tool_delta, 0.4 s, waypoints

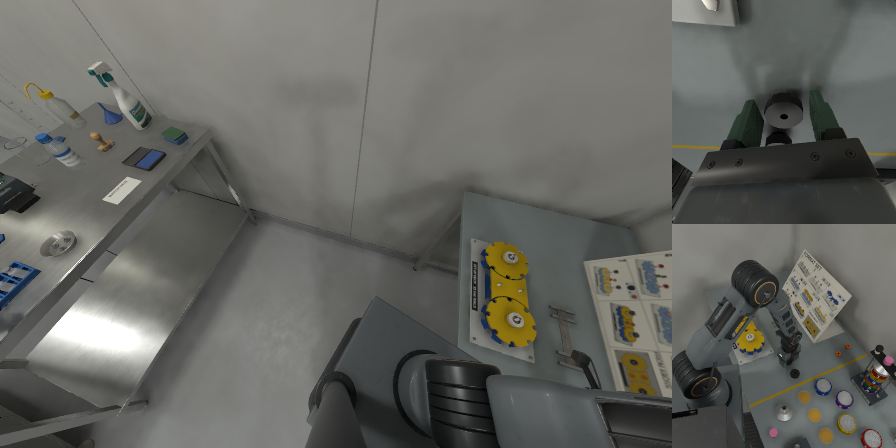R 571 728 -92, 0 100 0, 100 0 -6, 58. Base. Camera 1600, 0 86 52, 100 0 0

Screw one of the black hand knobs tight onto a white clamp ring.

R500500500500500500472 B500500500
